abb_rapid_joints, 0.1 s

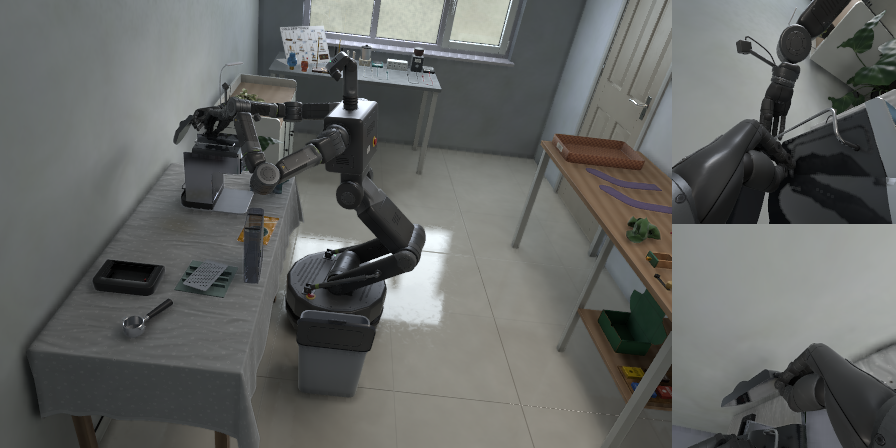R joints 85 -3 -65 59 71 -26 89, 631 253 1062, -10 99 -12, 98 8 -18, 0, tips 13 49 121, 20 51 126, 4 50 125, -12 51 122, -28 53 110. L joints 68 61 -28 113 74 -76 -11, 525 285 1045, 43 10 -90, -66 72 -23, 0, tips 10 -46 120, 22 -43 123, 3 -55 126, -13 -51 121, -28 -53 109. Torso joints 208. Base. Camera -468 2047 1887, 20 -82 -53, -95 -30 10
T_ROB_R: MoveAbsJ [85.1,-3.4,-65.2,58.7,70.8,-26.0,89.1], vmax, fine, tool0;
T_ROB_R: g_MoveTo 0.0;
T_ROB_R: Set_thumb [12.6,48.7,120.9];
T_ROB_R: Set_index [19.6,51.3,125.7];
T_ROB_R: Set_middle [3.6,49.9,124.9];
T_ROB_R: Set_ring [-12.3,50.6,121.8];
T_ROB_R: Set_little [-27.8,53.3,109.6];
T_ROB_L: MoveAbsJ [68.0,60.6,-27.8,113.4,74.2,-76.1,-11.5], vmax, fine, tool0;
T_ROB_L: g_MoveTo 0.0;
T_ROB_L: Set_thumb [9.6,-46.2,119.9];
T_ROB_L: Set_index [22.3,-42.6,122.8];
T_ROB_L: Set_middle [3.1,-54.7,126.2];
T_ROB_L: Set_ring [-12.7,-50.9,121.4];
T_ROB_L: Set_little [-28.0,-53.2,109.0];
Set_torso [207.7];
Set_base [0.0,0.0,0.0];

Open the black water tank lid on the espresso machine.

T_ROB_R: MoveAbsJ [89.0,-5.7,-68.1,51.7,80.7,-24.2,82.4], vmax, fine, tool0;
T_ROB_R: g_MoveTo 0.1;
T_ROB_R: Set_thumb [14.6,50.7,118.9];
T_ROB_R: Set_index [21.6,45.3,123.7];
T_ROB_R: Set_middle [3.6,47.9,123.9];
T_ROB_R: Set_ring [-12.3,50.8,121.8];
T_ROB_R: Set_little [-27.7,53.3,109.6];
T_ROB_L: MoveAbsJ [67.0,60.8,-28.3,113.5,73.9,-75.8,-11.7], vmax, fine, tool0;
T_ROB_L: Set_thumb [10.4,-42.8,121.3];
T_ROB_L: Set_index [25.9,-52.5,126.3];
T_ROB_L: Set_middle [3.3,-53.4,125.7];
T_ROB_L: Set_ring [-12.7,-51.1,121.5];
T_ROB_L: Set_little [-28.0,-53.1,109.0];
Set_torso [205.7];
Set_base [0.0,-0.1,0.0];
